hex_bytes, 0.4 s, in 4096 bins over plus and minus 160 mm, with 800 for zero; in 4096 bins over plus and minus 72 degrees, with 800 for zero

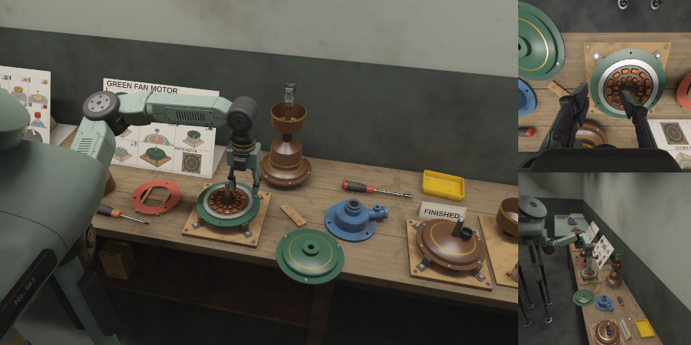R -35 782 850, 0 100 0, -98 0 22, 54. Base. Camera 934, 0 65 76, 100 -1 0

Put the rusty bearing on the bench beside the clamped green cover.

711A858E28008008008DD800800800
